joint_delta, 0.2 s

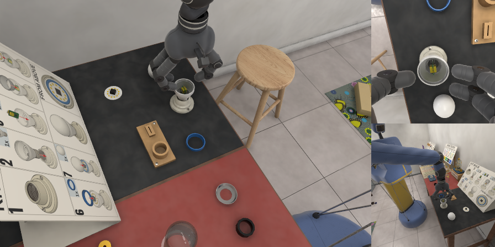R joints 108 23 -117 99 -69 13 125, 783 -73 94, 0 0 -100, 77 64 0, 50, tips 0 -37 161, 15 35 163, -15 35 162. Torso joints 647. Camera 639 401 664, 14 -53 -84, -92 -39 9

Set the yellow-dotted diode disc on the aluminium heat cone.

R499481504456487517508478t500510497i500489498m500489498
